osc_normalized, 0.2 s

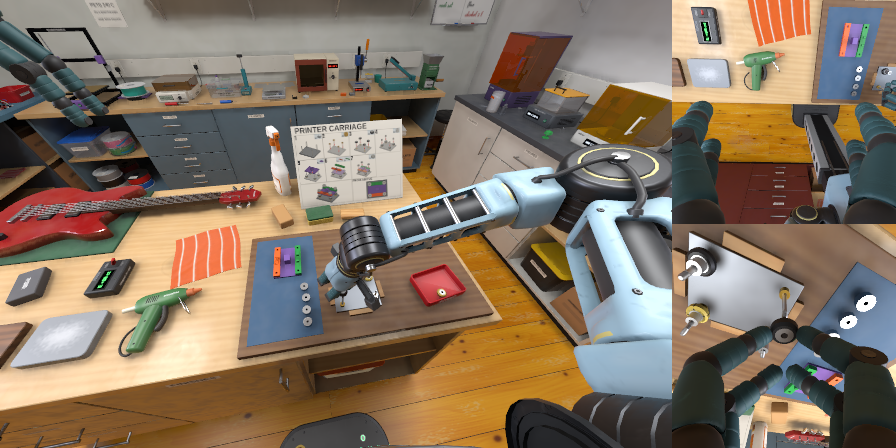R 405 -69 968, 26 12 -96, -42 91 0, 19, tips 19 -17 131, 19 18 131, -19 9 128, -19 -9 128. L 476 304 1351, 0 0 -100, 0 -100 0, 112, tips 19 66 131, 19 -66 131, -19 -66 131, -19 66 131. Base. Head -10 45. Camera 134 -13 1448, 69 -12 -71, -17 -98 0

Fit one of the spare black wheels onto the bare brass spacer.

[-0.001, 0.000, -0.036, 0.000, 0.000, 0.000, 0.94, 0.000, 0.000, 0.000, 0.000, 0.000, 0.000, 0.000, 0.000, 0.000, 0.000, 0.000, 0.000, 0.000, 0.000, 0.000, 0.000, 0.000, 0.000, -1.00, 0.000, 0.000, 0.000, 0.000, 0.000, 0.000, 0.000, 0.000, 0.000, 0.000, 0.000, 0.000, 0.000, 0.000, 0.000, 0.000, 0.000]
